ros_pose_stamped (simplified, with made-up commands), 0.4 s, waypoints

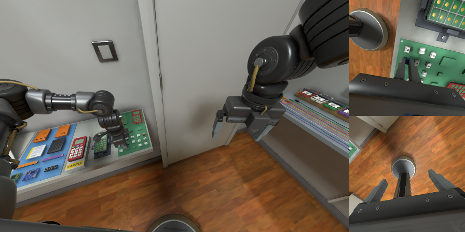R 354 -159 320, 0 0 -100, 0 -100 0, 110. L 461 301 40, 0 0 -100, 91 41 0, 10. Camera 133 5 595, 72 5 -69, 7 -100 0
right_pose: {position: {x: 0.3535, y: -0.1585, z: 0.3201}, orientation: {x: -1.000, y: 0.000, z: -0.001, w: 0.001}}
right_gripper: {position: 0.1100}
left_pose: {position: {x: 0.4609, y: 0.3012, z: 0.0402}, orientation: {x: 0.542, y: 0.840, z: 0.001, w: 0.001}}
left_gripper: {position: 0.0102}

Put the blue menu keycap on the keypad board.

right_pose: {position: {x: 0.3532, y: -0.1578, z: 0.3203}, orientation: {x: -1.000, y: 0.000, z: -0.001, w: 0.001}}
left_pose: {position: {x: 0.4796, y: 0.4035, z: 0.0601}, orientation: {x: 0.542, y: 0.840, z: 0.000, w: 0.000}}
left_gripper: {position: 0.0063}
